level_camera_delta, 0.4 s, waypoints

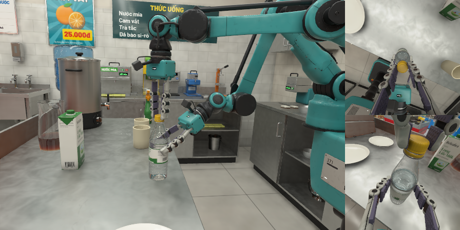R -29 256 704, -74 53 -41, -48 0 88, 61. L -37 140 700, 0 100 0, -73 0 69, 30. Camera 1246, 1 21 98, 100 -4 0

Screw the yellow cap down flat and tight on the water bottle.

R500500500499499500491 L501501500500512500471
